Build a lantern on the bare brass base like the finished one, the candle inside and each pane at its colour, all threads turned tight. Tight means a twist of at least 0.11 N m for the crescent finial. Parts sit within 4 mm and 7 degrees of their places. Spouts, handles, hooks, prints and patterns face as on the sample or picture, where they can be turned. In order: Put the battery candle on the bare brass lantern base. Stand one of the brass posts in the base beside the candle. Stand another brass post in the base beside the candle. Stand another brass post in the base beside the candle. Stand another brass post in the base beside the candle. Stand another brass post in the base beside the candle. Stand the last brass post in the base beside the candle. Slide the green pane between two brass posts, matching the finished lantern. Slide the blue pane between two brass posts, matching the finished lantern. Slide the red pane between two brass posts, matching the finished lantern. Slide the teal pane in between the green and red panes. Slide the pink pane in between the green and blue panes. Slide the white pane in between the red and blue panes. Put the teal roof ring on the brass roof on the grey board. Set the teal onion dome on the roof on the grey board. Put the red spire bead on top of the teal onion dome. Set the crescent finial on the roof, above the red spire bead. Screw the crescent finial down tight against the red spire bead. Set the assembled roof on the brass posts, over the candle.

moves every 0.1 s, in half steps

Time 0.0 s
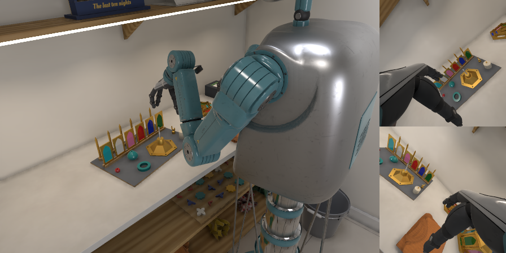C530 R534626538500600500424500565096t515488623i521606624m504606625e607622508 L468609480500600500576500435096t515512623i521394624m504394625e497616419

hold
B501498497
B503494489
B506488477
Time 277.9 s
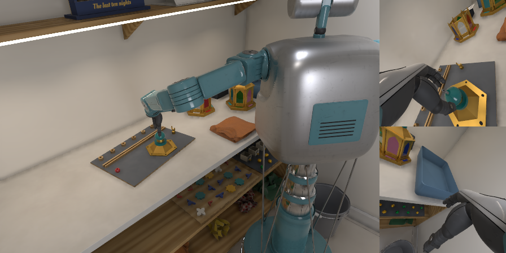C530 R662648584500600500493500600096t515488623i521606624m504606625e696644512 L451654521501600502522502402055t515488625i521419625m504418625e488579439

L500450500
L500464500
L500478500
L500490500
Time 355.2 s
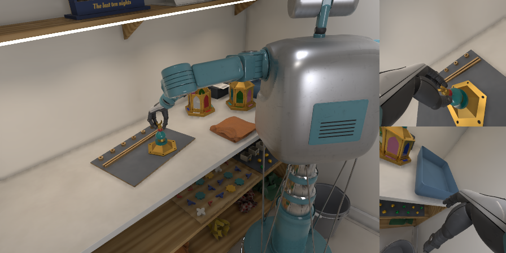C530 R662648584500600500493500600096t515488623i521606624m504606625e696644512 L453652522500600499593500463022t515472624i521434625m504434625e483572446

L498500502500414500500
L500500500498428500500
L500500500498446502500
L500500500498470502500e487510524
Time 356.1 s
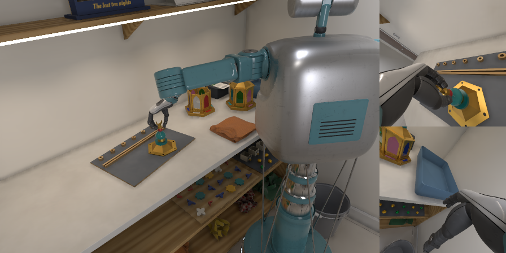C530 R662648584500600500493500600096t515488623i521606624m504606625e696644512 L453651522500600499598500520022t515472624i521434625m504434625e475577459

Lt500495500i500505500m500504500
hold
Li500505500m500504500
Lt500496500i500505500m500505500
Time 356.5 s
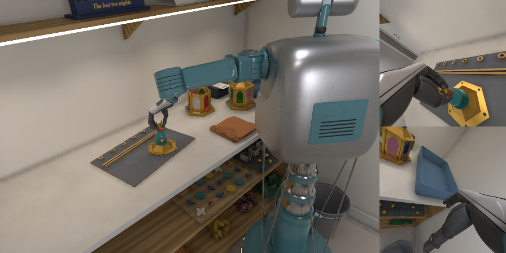C530 R662648584500600500493500600096t515488623i521606624m504606625e696644512 L453651522500600499598500520014t515467624i521438626m504438625e475577459

Lt500498500i500501500m500502500
Lt500496499i499504499
Lt500493498i499506498m500500499
hold
L500498500t501493498i500507498m500502499
L500494500t501491497i500508497m500503499
L500494500502518498500t501489497i500509497
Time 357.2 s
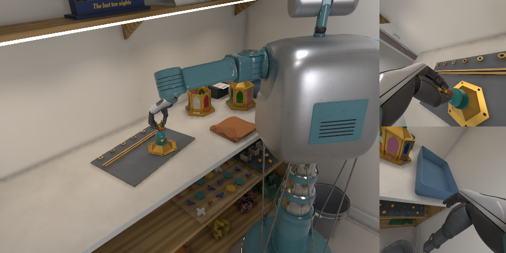C530 R662648584500600500493500600096t515488623i521606624m504606625e696644512 L453651522500600499598500520010t515465624i521440626m504440624e476577459

L500496500502546498500t501487496i499510497m500504499
L502496498502562498500t502486496i499510497
L502496498502568500500t502484494i499511496m500505498e534482444
L502498500500570500500i499512495
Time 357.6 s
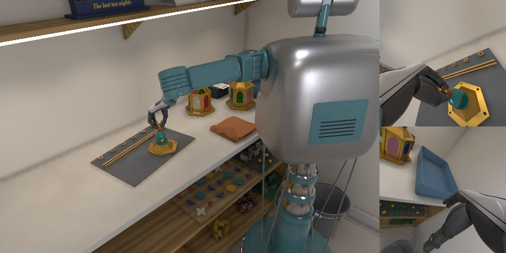C530 R662648584500600500493500600096t515488623i521606624m504606625e696644512 L453651522501600500598499479008t515464624i522441626m504441625e481574449

L502498500500570500500t502483494i499513495m501506498
L500498498502568500500
L502498498500568498500
L502498500500562498500
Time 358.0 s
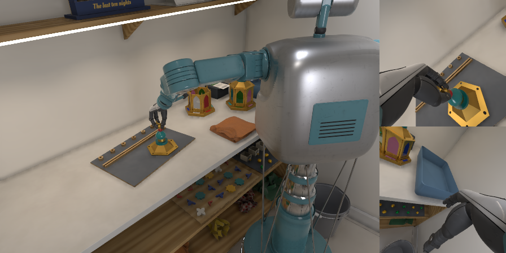C530 R662648584500600500493500600096t515488623i521606624m504606625e696644512 L453651521500600499579499438008t516464624i522441625m504442625e485566444

L500498502502550500500
L500500502502532500500
L500502500500514500500
L502504500500504500500t500485495i499511496m500504498
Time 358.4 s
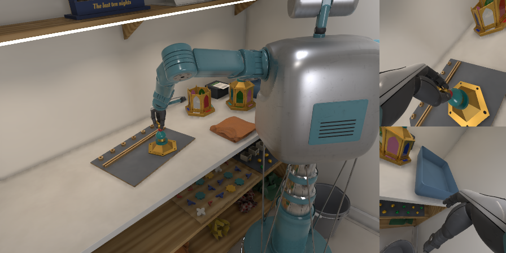C530 R662648584500600500493500600096t515488623i521606624m504606625e696644512 L453651521500600499555499416008t516464624i522441625m504442625e484558447

Lt500487496i499509497m500503499
Lt500488496
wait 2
Lt500491497i499507498m500502499
Lt500497500i500502500m500501500
L500500500t500501500i500499500m500499500
Lt500501500i500499500m500499500
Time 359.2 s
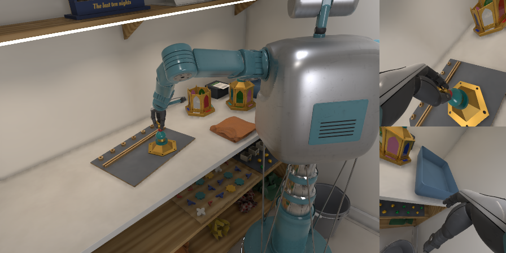C530 R662648584500600500493500600096t515488623i521606624m504606625e696644512 L454651522500600500555499416010t515466625i522440626m504441625e484558447

Lt500502500i500498500m500498500
Lt500502500i500498500m500497500
Lt500506500i500494500m500494500
Lt500505500i499495500m500494500
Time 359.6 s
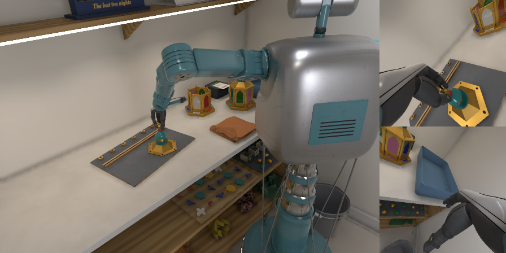C530 R662648584500600500493500600096t515488623i521606624m504606625e696644512 L454651521500600499555499416016t515468624i522438626m504438625e484558447

Lm500496500
Lm500499500
L500500500500492500500
L500502500500458500500e505544476
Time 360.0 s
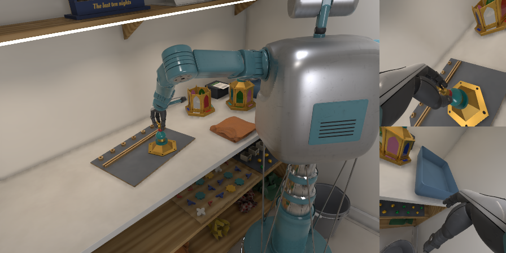C530 R662648584500600500493500600096t515488623i521606624m504606625e696644512 L454652521501600499560499420023t515472624i521434626m504434625e484559447

L500502500500424500500
L498498502500408500500
L497498504500404500500
L498500502500402500500
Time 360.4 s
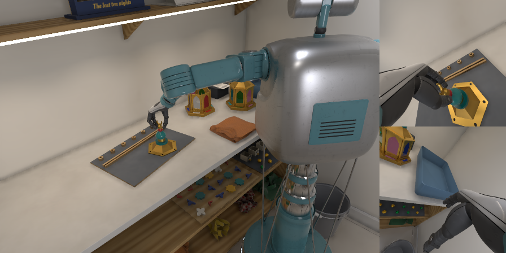C530 R662648584500600500493500600096t515488623i521606624m504606625e696644512 L453651522501600501597499476023t515472624i521434626m504434625e482572447

L498500500498402500500
L498500500498402500500e459528579
L500500500498402500500
L500500500498404500500
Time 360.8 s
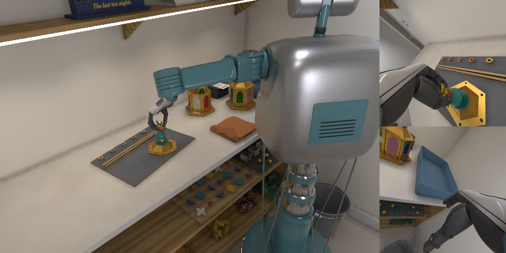C530 R662648584500600500493500600096t515488623i521606624m504606625e696644512 L453651522501600502592499538023t515472624i521434626m504434625e474578462

L498500500498406500500
L500494500498418500500
L500486498498438500500
L500484498498466500500e498504516
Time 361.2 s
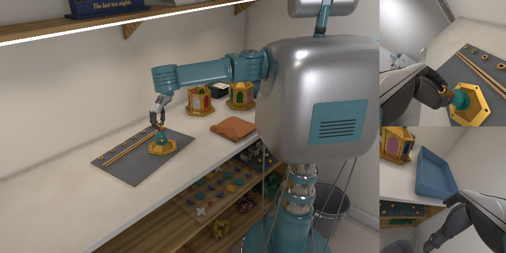C530 R662648584500600500493500600096t515488623i521606624m504606625e696644512 L453649521500600501552499585023t515472624i521434626m504434625e471579474

L500484500500488500500e502508502
hold
hold
L500500500
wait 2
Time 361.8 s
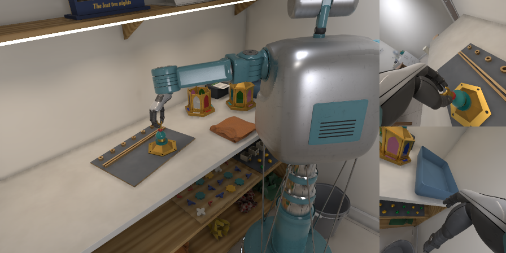C530 R662648584500600500493500600096t515488623i521606624m504606625e696644512 L453648521500600501550499587023t515472624i521434626m504434625e471580474

L500500502
hold
L502500502
hold
hold
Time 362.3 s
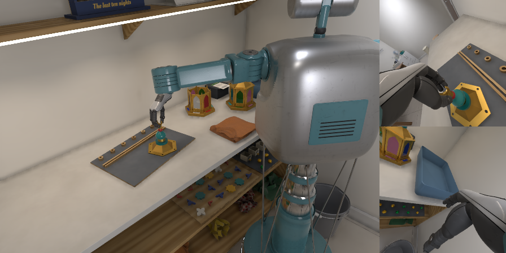C530 R662648584500600500493500600096t515488623i521606624m504606625e696644512 L453648522500600501550499587023t515472624i521434626m504434625e471580475

hold
Lt500494500i500507499m500505500
hold
Li500506500
Lt500495500i500504500m500505500
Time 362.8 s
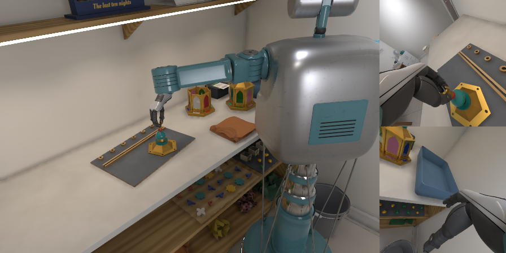C530 R662648584500600500493500600096t515488623i521606624m504606625e696644512 L453648522500600501550499587012t515467624i521440625m504439625e471580475

Lt500496500i500504500m500505500
Lt500495500i500505500
Lt500495500i500505500m500505500
Lt500495500i500502500m500505500
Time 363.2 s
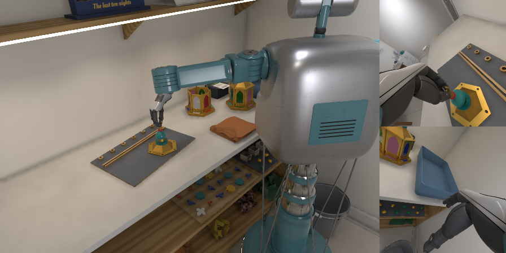C530 R662648584500600500493500600096t515488623i521606624m504606625e696644512 L453648522500600501550499587003t515462625i521444626m504444625e471580475

Lt500498500i500500499m500505500
L500500502t500492497i499507498m501502499
Lt501483493i499513495m501504497
Lt503476489i499517493m501507495
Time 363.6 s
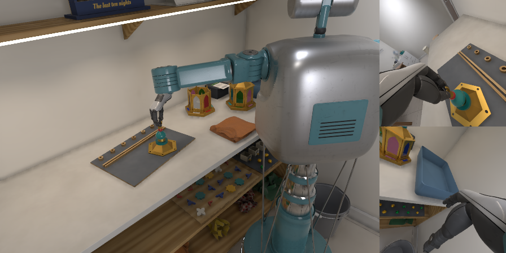C530 R662648584500600500493500600096t515488623i521606624m504606625e696644512 L453648522500600501550499587000t515460624i521445626m504445625e471580475

L500504500
L500510500i498516493m500508496
L500514500500514500500
L500512500498538500500
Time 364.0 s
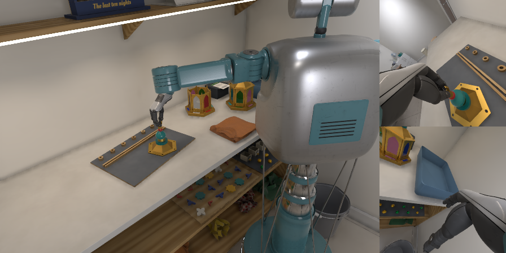C530 R662648584500600500493500600096t515488623i521606624m504606625e696644512 L453648522499600501557500582000t516460624i520445625m504446624e471580474

L500512500498556498500
L500512500498562498500
L500512500498564500500
L500512500500564500500t500478490i501518492m501504498e516500454
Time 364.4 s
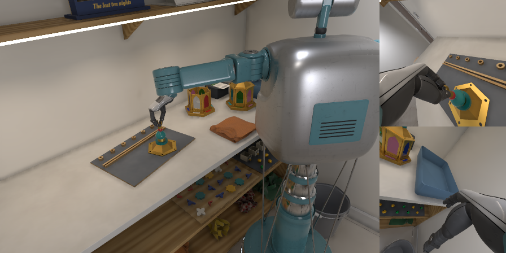C530 R662648584500600500493500600096t515488623i521606624m504606625e696644512 L453648522499600500584501555000t517459624i519444626m504447624e473579467

L500512500500564498500
L502512500500564498500
L502512500498564498500
L502512500498564498500
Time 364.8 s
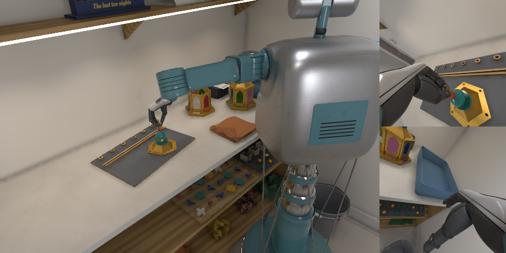C530 R662648583500600500493500600096t515488623i521606624m504606625e696644513 L453648522499600500599501512000t518459624i521444626m504447624e477577455

L502512500500564498500e529488447
L502512500500564498500t498479491i499518493m500503499
L502512500498564498500
L502512498498564500500
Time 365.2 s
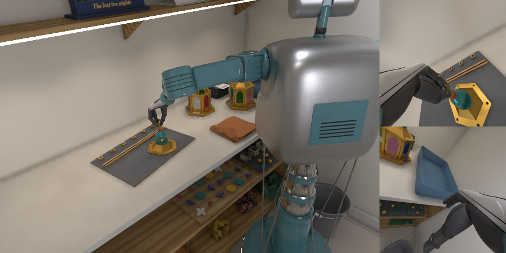C530 R662648584500600500493500600096t515488623i521606624m504606625e696644512 L453648522499600500592500461000t519459624i523443627m504449624e483573445

L504512499500560498500
L504512499498550498500t495479491m500501500
L500510498498534500500
L500510498500516500500i495522491
